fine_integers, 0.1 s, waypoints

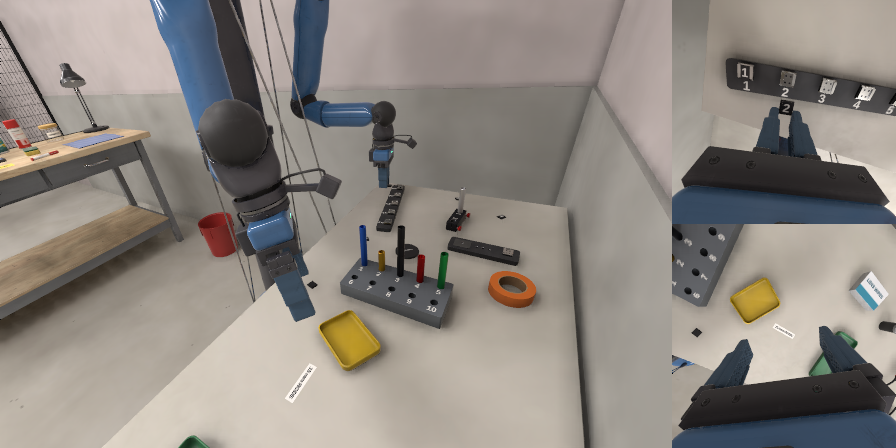R 490 -402 189, 24 2 -97, 73 -66 17, 94. L 275 217 63, 0 0 -100, 31 -95 0, 17. Base. Camera 749 -609 486, -56 65 -52, 79 60 -9
49002,-40169,18915,27631,12606,3556,9400,27511,21704,6254,-30996,-4891,3,1732,0,0,0

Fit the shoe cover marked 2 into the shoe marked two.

48939,-40077,19014,27619,12603,3560,9400,26724,21829,5424,-31011,-4894,-7,32,-13,60,1
